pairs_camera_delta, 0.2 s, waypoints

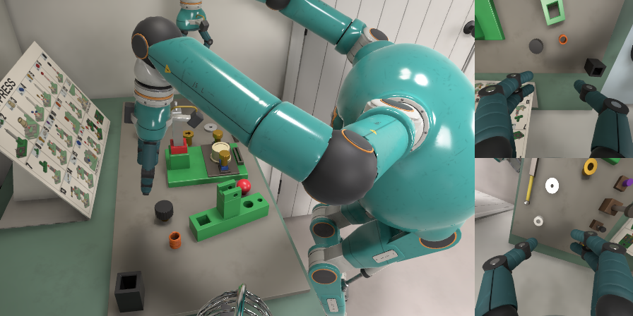R -133 -295 1022, -5 79 61, -80 34 -50, 51, tips 0 -35 145, 12 34 146, -12 34 146. L -163 24 619, -21 80 57, 17 60 -78, 63, tips 0 41 145, 12 -40 147, -12 -39 146. Base. Camera 599, 5 -79 -61

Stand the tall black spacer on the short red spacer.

R: position x=+0 y=+0 z=+0 thumb thumb_x=+0 thumb_y=+0 thumb_z=+0 index index_x=+0 index_y=+0 index_z=+0 middle middle_x=+0 middle_y=+0 middle_z=+0 | L: position x=-8 y=+53 z=-31 rotation rx=+0.3 ry=+2.8 rz=-2.7 grip=+1 thumb thumb_x=+0 thumb_y=+0 thumb_z=+0 index index_x=+0 index_y=-1 index_z=+0 middle middle_x=+0 middle_y=+0 middle_z=+0 | base forward=+0 left=+0 turn_left=+0.0
